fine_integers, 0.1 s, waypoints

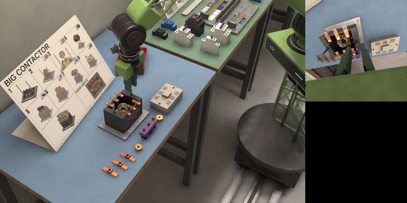R 901 99 125, 0 0 -100, -79 -62 0, 24. Base. Camera 1154 1017 1024, -24 -66 -71, -94 34 1
90088,9935,12490,-28258,13720,-37,2446,0,0,0

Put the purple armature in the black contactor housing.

89362,12825,14713,-28338,13508,64,2350,-4,-17,4
